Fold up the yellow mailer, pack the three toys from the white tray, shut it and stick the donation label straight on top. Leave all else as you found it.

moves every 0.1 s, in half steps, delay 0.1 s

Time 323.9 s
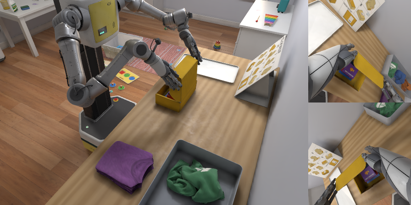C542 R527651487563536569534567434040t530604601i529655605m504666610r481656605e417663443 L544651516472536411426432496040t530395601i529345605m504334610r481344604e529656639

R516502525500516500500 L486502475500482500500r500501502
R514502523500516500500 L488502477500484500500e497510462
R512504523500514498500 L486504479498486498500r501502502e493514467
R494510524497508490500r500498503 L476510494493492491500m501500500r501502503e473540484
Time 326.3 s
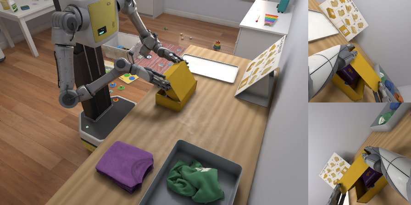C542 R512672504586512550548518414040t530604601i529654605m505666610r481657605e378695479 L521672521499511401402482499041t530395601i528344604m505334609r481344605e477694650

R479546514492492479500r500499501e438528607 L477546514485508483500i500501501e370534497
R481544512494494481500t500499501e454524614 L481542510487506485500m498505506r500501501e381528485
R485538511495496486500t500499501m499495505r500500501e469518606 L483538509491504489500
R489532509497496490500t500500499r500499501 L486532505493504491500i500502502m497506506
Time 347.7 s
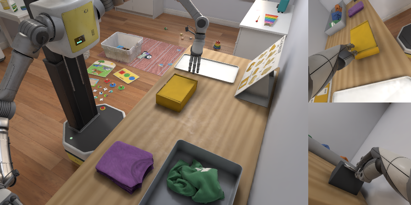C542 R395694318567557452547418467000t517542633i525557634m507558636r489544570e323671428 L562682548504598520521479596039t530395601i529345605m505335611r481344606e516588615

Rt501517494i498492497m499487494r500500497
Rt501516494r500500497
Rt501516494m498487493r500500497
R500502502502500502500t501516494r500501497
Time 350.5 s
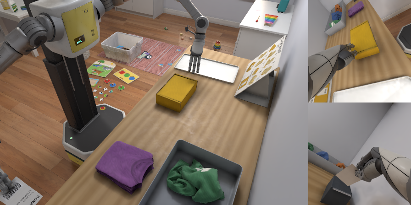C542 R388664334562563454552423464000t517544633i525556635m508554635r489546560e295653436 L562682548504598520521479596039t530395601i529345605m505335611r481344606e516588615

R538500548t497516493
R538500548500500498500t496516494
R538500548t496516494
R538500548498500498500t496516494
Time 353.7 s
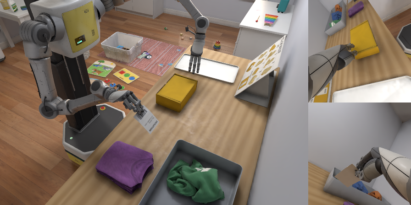C542 R486666421567555450543416467000t517543633i526556634m507554635r489546560e363699460 L562682548504598520521479596039t530395601i529345605m505335611r481344606e515588615

R542500592t494516493e544504524
R541498606498500498500t493516493i499493497e544498502
R534500609t493516493e543494494
R528500611500500498500t493516494e547492488
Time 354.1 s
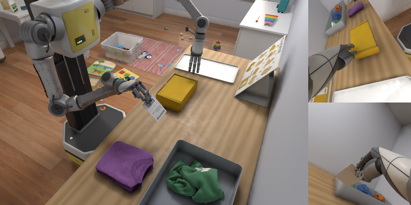C542 R495666441567553448542415468000t517543633i525556635m507554635r489546560e371700465 L562682549504598520521479596039t530395601i529345605m505335611r481344606e515588615

R526500613500500496500t493516494e556488479
R529500609t493516494i498494498e569482474
R535498605498498498500t493516494e577482495
R544496598t493516493e576488531
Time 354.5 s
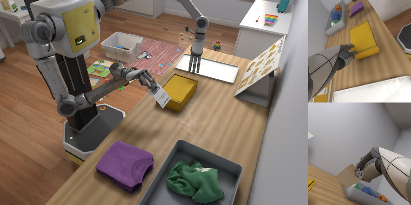C542 R502666467569550448539414469000t517543633i525556635m507554635r489546560e387697463 L562682548504598520521479596039t530395601i529345605m505335611r481344606e515588615

R550496595498500498500t493516493m499493497e573492557
R556496589t493516493i499493497e573488563
R563494586500500498500t493517493e575482563
R567494584t493517493e582470545
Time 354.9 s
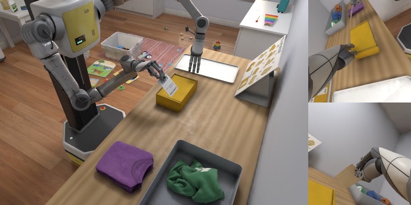C542 R512665484569549447538413469000t517543633i526556635m507554635r489546560e398696472 L562682549504598520521479596039t530395601i529345605m505335611r481344606e515588615

R567494584500498498500t493517493e597454521
R567494582t493517493i498495498m499492496e606440507
R562494576500498498500t493517493e599436511
R538494548t493517493e563456512
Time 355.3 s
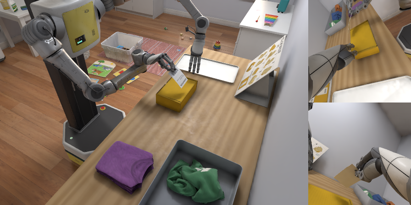C542 R529664504570547446536412470000t517543633i526556635m507554635r489546560e422684479 L562682548504598520521479596039t530395601i529345605m505335611r481344606e515588615

R511496517500500500500t492517493i498493497 L496496500
Rt492517493
Rt493517493
Rt493517493
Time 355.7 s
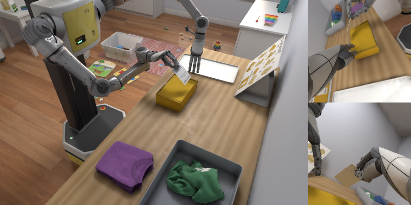C542 R530664506570547446536412470000t517543633i525556635m507554635r489546560e425682480 L562682548504598520521479596039t530395601i529345605m505335611r481344606e515587615

Rt493517493
R498498498t493517493
R496498496t493517493
R496498496t493517493
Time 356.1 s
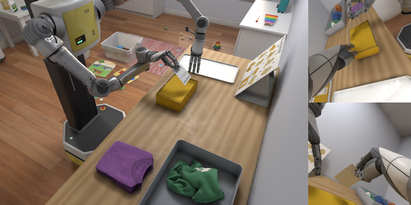C542 R531664506570547446536412470000t517543633i525556635m507554635r489546560e425682480 L562682548504598520521479596039t530395601i529345605m505335611r481344606e515588615

Rt493517493
Rt493517493
Rt493517493
R498504500498498502500t493517493
R498514498494496503500t493517493e506494482
R498522498492496505500t493517493e508490475
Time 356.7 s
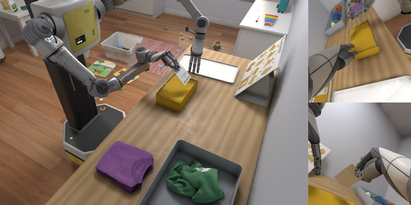C542 R531665506570547446537412471000t517543633i525556635m507554635r489546560e425682478 L562682548504598520521479596039t530395601i529345605m505335611r481344606e515588615

R500524496490494505500t493517493e508490473
R500522498489494507500t493517493e504494478
R500522498489494507500t493517493e501496484
R498522498490494505500t493517493
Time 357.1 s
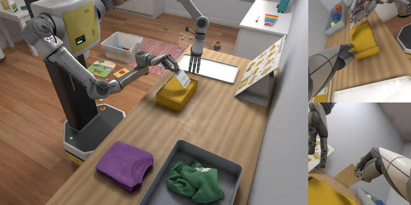C542 R531670505570546445541411479000t517543633i525556635m507554635r489546560e426680474 L562682548504598520521479596039t530395601i529345605m505335611r481344606e515588615

R498522498490494505500t493517493
R498518498493496505500t493516493
R498508498t493516493
Rt493517493
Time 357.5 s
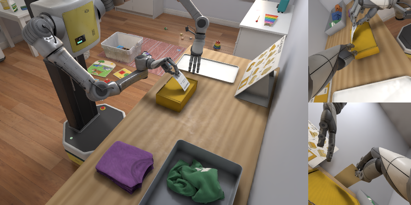C542 R531675505570545445545412487000t517543633i525556635m507554635r489546560e425681472 L562682548504598520521479596039t530395601i529345605m505335611r481344606e515587615

R498498500t493517493
Rt493517493
R496506498t493517493 L496500500498500500500
R492518495t493517493 L496502500496500500500
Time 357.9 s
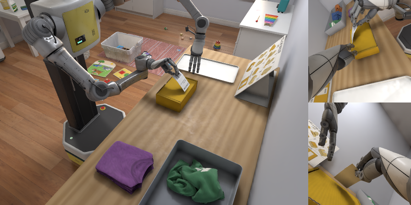C542 R532675505570545445546412487000t517543633i525556635m507554635r489546560e425681472 L562682548504598520521479596039t530395601i529345605m505335611r481344606e515588615

R488528497t493517493 L494504501494498499500
R484528505t493517494 L494506501492498501500
R481528508t493517494 L490508497
R481528510t493517493 L487510489496500500500
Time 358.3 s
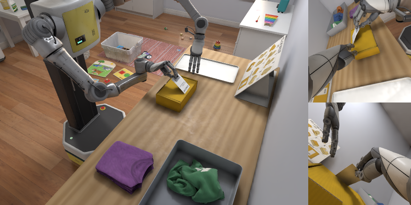C542 R530680505570545445546412487000t517543633i525556635m507554635r489546560e423682472 L562684548503599516520483597039t530395601i529345605m505335611r481344606e515589618

R483526507t493517493 L484514475496502500500
R488524505t493516493 L481518464498504500500
R490522503t493516493 L480520458500506500500
R492518503t493516493 L476522456500506500500
